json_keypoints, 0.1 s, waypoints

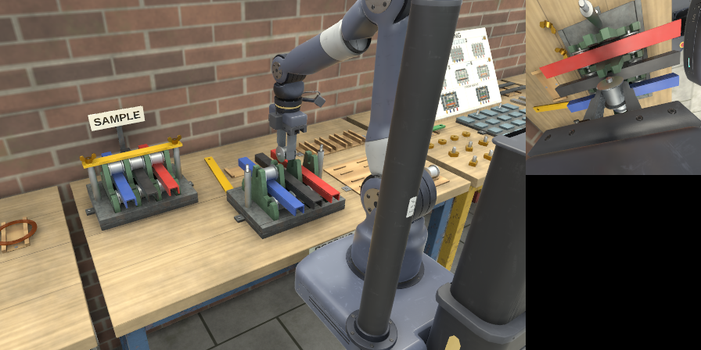R 414 29 164, 0 1 -100, -100 1 0, 33. Base. Camera -374 558 633, 75 -44 -50, -50 -86 0
{"arm": {"points": [414.2, 28.0, 283.8, 440.9, 29.2, 163.9, 387.9, 29.6, 163.8]}, "base": [0.0, 0.0, 0.000]}

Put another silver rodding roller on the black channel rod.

{"arm": {"points": [415.2, 29.3, 263.9, 425.1, 29.3, 143.9, 405.1, 29.5, 144.0]}, "base": [0.0, -1.0, 0.000]}
